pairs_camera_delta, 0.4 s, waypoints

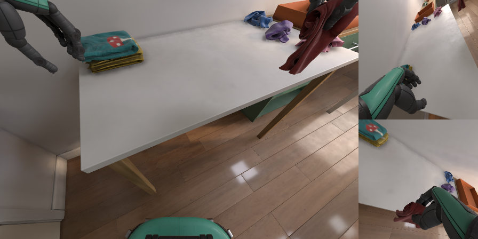R 278 -195 250, 2 71 71, -17 -69 70, 11, tips 15 30 124, 21 56 126, 4 56 126, -13 50 122, -27 52 109. L -235 -123 261, 1 60 80, -54 68 -50, 40, tips 15 -20 124, 21 -74 126, 4 -74 125, -13 -75 122, -28 -77 109. Base. Head 0 32. Camera 1088, 0 -60 -80

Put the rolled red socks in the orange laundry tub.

R: position x=+1 y=+0 z=+0 rotation rx=+0.0 ry=+0.0 rz=+0.0 grip=-4 thumb thumb_x=+1 thumb_y=+2 thumb_z=-1 index index_x=+0 index_y=-2 index_z=-1 middle middle_x=+0 middle_y=-1 middle_z=-1 ring ring_x=+0 ring_y=+0 ring_z=+0 little little_x=-1 little_y=+1 little_z=+0 | L: position x=+1 y=+0 z=+0 rotation rx=+0.0 ry=-0.1 rz=+0.0 grip=+1 thumb thumb_x=+0 thumb_y=+0 thumb_z=+0 index index_x=+0 index_y=+0 index_z=+0 middle middle_x=+0 middle_y=+0 middle_z=+0 ring ring_x=+0 ring_y=+0 ring_z=+0 little little_x=+0 little_y=+0 little_z=+0 | base forward=+35 left=-103 turn_left=+3.2
